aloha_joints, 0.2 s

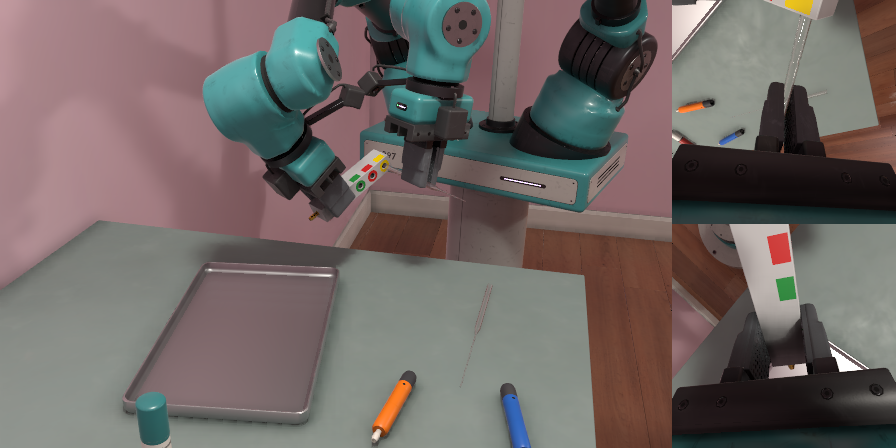R joints -21 69 49 8 96 -134, 675 49 117, -58 21 -79, 35 94 0, 29. L joints -14 35 107 -29 37 -74, 631 153 155, 14 -7 -99, -93 34 -15, 6. Camera 1411 552 476, -76 -51 -41, -56 83 -1
[-0.249, 0.616, 1.875, -0.512, 0.646, -1.291, 0.06, -0.374, 1.210, 0.855, 0.145, 1.681, -2.331, 0.31]

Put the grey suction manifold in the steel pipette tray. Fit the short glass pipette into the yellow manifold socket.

[-0.254, 0.615, 1.877, -0.513, 0.646, -1.286, 0.00, -0.374, 1.210, 0.853, 0.146, 1.682, -2.331, 0.01]
